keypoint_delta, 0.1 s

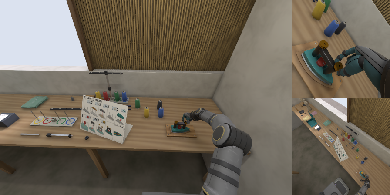R 312 674 590, 0 100 1, -23 0 97, 4, tips 1 27 105, 25 49 105, 6 37 59. Base. Camera 1575, 0 59 81, 100 0 0

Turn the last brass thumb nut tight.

R500500500499500505501500496t512510498i494490495m500500499 B500500500
